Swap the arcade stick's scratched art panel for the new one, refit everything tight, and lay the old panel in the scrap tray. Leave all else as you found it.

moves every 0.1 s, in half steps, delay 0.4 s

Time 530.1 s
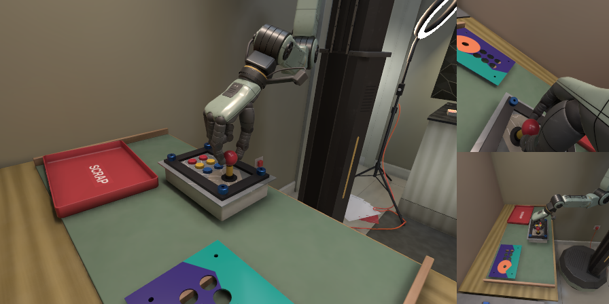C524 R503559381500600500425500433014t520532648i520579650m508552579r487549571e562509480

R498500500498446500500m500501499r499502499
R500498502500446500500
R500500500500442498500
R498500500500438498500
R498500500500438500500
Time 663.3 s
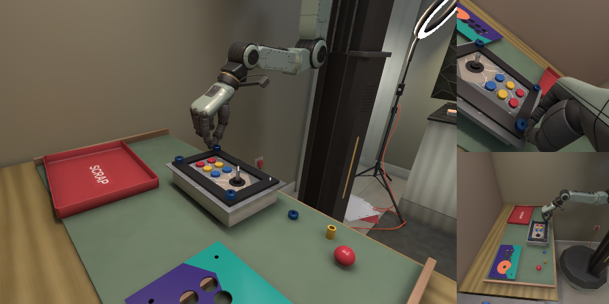C524 R490567418498600500424499435000t519547646i523562649m508554576r487552567e575510499

hold
Ri501493497
hold
Rt501502499i501497499m500500501r500499501
Rt500491501i499510501m500500502r500498505
Rt500479502i497524502m500499507r500497510
Rt500476502i497528502m500499512r500499508
Rt500483501m500499510r500499507
Ri498511500r500499504
Ri499503499m500500502
Rm500500502
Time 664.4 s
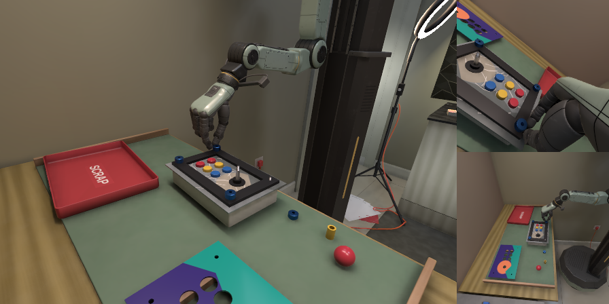C524 R490567418499600500424499435011t519534648i521576650m508553580r487549574e575510499

hold
Rt500501500
R502498500
R506496498
R506488498500502498500
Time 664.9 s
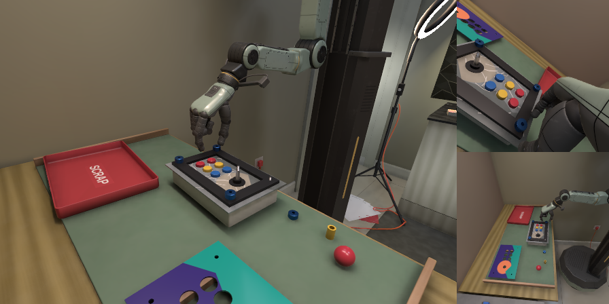C524 R490567418499600500424499435030t519523648i519591650m508553590r487548580e575510499

R502474498500506498500
R500472498500518500500
R500480500500536500500
R502490500500546500500
R502492498500550500500
R502492496500554500500
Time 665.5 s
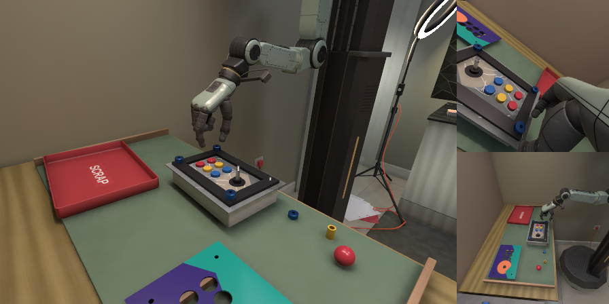C524 R491562418499600500419499441030t519523648i519591650m508553590r487548580e575510499

R504494496500556500500
R504494496500558498500
R504494496500564498500
R506496494502570500500
R508496492502572498500
